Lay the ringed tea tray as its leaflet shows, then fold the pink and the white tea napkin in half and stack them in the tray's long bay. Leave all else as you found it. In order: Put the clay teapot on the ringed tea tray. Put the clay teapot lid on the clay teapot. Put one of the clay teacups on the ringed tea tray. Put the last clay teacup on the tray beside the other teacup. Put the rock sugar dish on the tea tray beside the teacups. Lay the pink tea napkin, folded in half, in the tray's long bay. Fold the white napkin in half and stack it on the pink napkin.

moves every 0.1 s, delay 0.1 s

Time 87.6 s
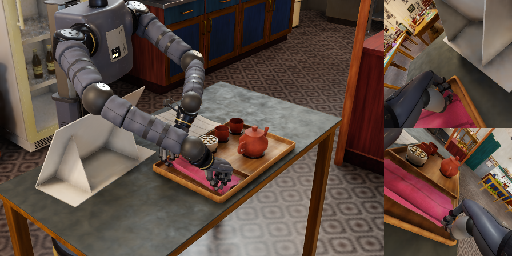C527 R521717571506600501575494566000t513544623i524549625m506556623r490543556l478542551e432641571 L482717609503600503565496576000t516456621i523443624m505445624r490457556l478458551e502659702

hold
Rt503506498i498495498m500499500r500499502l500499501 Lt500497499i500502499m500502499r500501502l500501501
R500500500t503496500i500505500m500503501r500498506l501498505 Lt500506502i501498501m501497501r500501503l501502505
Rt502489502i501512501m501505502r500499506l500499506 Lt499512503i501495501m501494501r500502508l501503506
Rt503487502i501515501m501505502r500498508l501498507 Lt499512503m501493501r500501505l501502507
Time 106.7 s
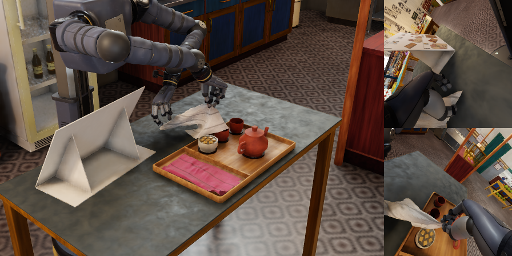C527 R519678644500600500572500569000t517541623i526551626m506553623r490543556l478542551e445603578 L474716684520597483565500576042t515482624i524425625m507425625r490460566l478461559e507651781

L503511498
L501504499
hold
hold
hold
L500497500t500498500i500503500m500502500
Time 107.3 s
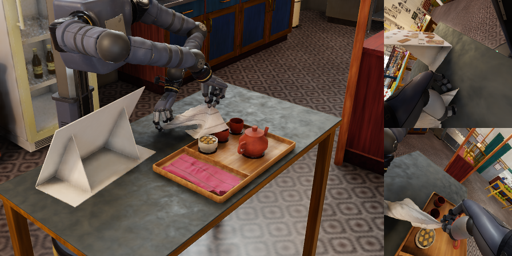C527 R519678644500600500572500569000t517541623i526551626m506553623r490543556l478542551e445603578 L475721683520597483565500576042t515482624i524425625m507425625r490460566l478461559e508651780

L499495500t500495500i500505500m500505500
Li500505500
L500497500t500496500i500505500m500505500
L500491502t500496500i500505500m500505500
L500483503i500505500m500505500
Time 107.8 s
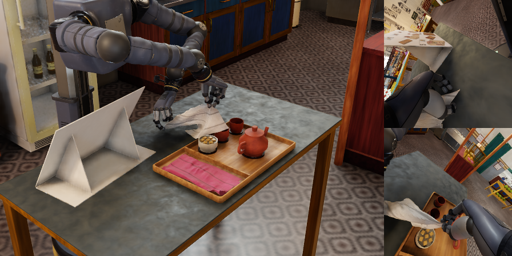C527 R519678644500600500572500569000t517541623i526551626m506553623r490543556l478542551e445603578 L475718683520597483565500576031t515477624i524431626m507431625r490460566l478461559e508650781

L500481503t500496500i500506500m500505500
L500482503t500496500i500506500m500505500
L500489502t500496500i500506500m500505500
Lt500496500i500506500m500505500
Lt500496500i500506500m500505500
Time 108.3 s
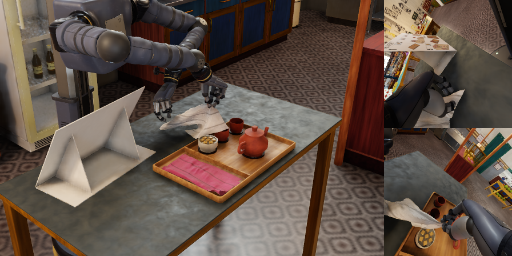C527 R519678644500600500572500569000t517541623i526551626m506553623r490543556l478542551e445603578 L475711685520597483565500576017t515471624i524440626m507438625r490460566l478461559e509647783

Lt500496500i500506500m500505500
Lt500496500i500506500m500505500
Lt500496500i500506500m500505500
Lt500496500m500505500
Lt500498500i499500499m500499500
